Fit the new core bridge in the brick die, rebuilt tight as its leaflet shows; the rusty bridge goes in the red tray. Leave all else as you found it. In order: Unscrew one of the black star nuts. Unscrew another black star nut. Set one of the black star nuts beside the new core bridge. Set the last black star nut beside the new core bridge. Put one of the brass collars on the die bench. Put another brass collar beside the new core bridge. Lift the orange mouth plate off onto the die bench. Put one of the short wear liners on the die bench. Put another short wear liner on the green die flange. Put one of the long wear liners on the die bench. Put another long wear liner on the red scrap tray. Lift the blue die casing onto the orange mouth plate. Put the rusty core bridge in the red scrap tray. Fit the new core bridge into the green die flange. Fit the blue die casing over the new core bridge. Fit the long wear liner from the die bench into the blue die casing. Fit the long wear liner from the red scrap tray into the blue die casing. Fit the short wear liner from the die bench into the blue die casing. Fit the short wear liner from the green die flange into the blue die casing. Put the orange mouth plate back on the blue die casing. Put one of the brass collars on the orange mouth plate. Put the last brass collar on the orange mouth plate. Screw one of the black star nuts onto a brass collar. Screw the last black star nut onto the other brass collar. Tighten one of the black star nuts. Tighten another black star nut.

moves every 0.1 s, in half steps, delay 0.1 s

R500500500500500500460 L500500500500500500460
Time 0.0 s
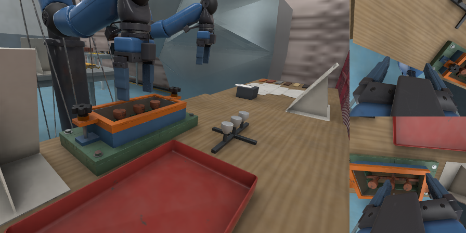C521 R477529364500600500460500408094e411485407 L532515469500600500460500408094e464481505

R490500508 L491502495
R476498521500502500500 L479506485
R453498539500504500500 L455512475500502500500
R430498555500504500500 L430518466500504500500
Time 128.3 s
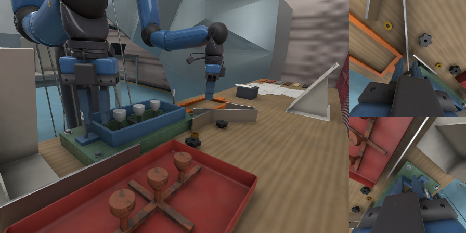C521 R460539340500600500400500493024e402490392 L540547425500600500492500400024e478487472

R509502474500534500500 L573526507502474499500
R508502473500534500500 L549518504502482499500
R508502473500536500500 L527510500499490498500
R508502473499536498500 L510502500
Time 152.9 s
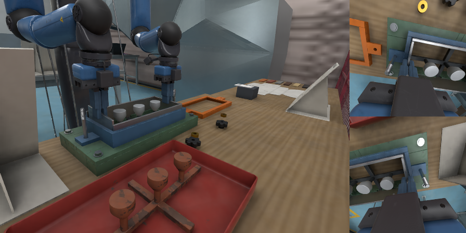C521 R452545362495600504437500423006e388489403 L494548414500600501437501422006e458490485

R500516500
R500512500
R500514500
R501514502
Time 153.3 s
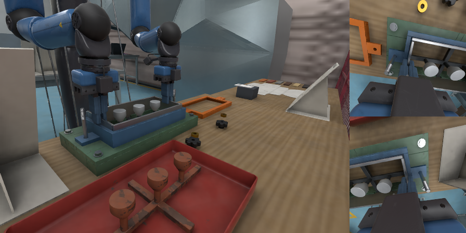C521 R452548362496600503437500423006e387489403 L494548414500600500437500422006e458490485

hold
R500512500
hold
hold
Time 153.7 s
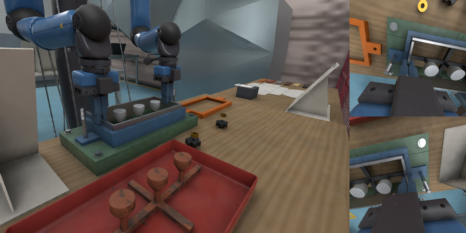C521 R452548362496600503437500423006e388489403 L494548414500600500437500422006e458490485

R500500500
R500486500
R501472502
R501466502
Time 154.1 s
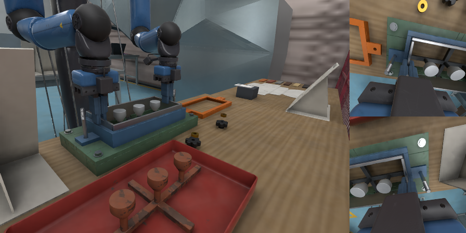C521 R452547362495600504437500423006e388490403 L494548414500600501437500422006e458490485

R500466500
R500468500
R502474503500506500500
R507482507500512500500
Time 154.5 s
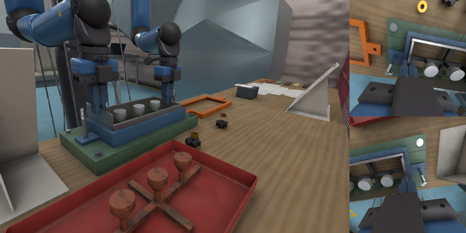C521 R452540362495600504436500423006e388490403 L494548414500600500437500422006e458490485

R509486509500516500500
R506486508500516500500
R506484508500516500500
R506484508500516500500
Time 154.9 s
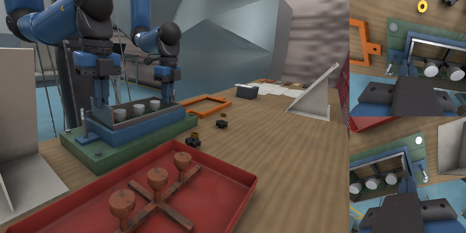C521 R454537364496600505427500431006e388490402 L494548414500600501437500422006e458490485

R507486507500516500500
R507488507500514500500
R503490505500508500500
hold
